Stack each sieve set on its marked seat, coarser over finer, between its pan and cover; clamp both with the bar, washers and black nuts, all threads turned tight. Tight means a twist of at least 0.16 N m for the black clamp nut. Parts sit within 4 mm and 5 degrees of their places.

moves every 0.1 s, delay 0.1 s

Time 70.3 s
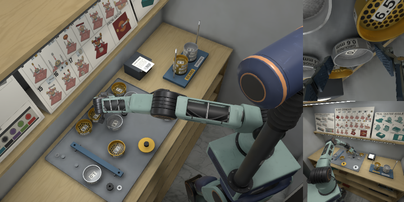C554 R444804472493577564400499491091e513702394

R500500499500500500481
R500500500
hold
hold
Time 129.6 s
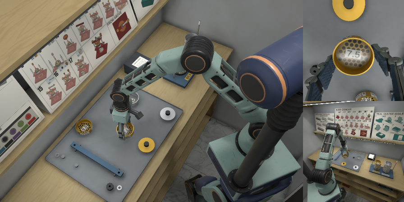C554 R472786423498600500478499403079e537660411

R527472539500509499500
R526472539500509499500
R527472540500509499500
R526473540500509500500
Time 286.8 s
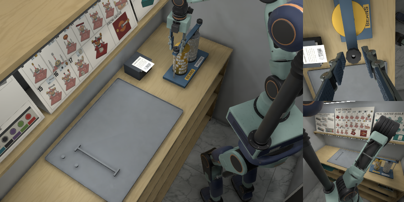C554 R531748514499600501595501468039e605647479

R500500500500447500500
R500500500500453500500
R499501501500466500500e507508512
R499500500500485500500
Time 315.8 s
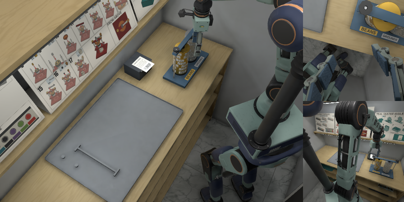C554 R553735501499600501499499600080e609631442

R502500499
hold
hold
hold
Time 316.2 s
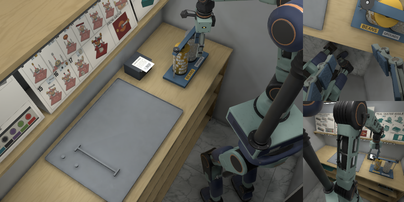C554 R554735500500600501499499600080e610630441

hold
hold
hold
hold
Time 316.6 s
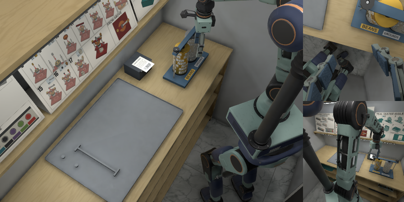C554 R554735500500600500499499600080e610630441

hold
hold
hold
hold
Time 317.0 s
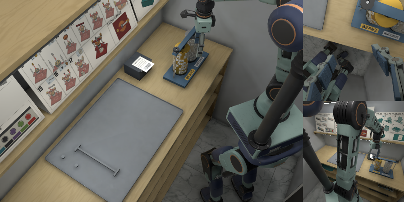C554 R554735500500600500499500600080e610630441

done
